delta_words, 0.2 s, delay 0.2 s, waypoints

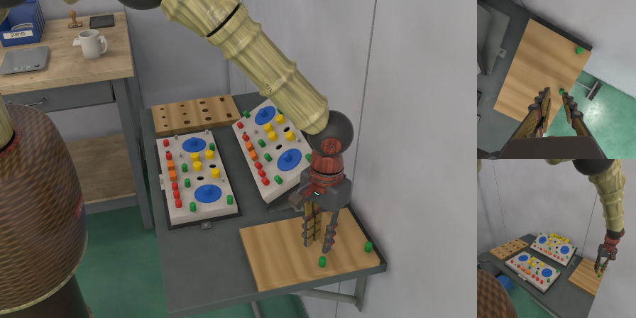R 141 763 726, -1 100 2, 68 2 -73, 26. Base. Camera 848, -3 60 80, 100 4 0

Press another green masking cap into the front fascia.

R right 7 down 18 near 13 tipnear 1 B500500500
